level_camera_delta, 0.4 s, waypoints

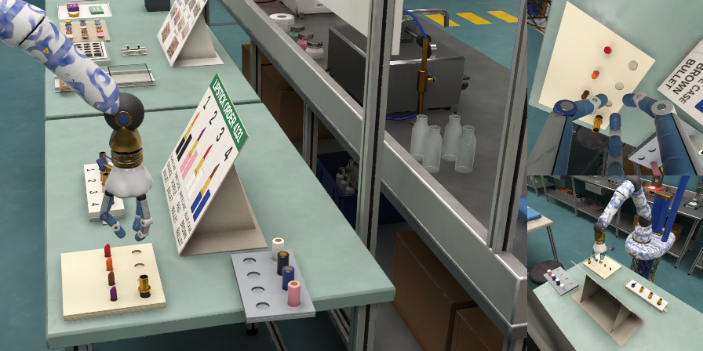R -258 783 1398, -1 100 1, 97 0 24, 27, tips 0 -21 147, 18 11 146, -19 11 146. Base. Camera 883, 0 43 90, 100 0 0

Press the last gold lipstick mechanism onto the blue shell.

R534511405499500500501t500500500i500501500m500500500 B500500500
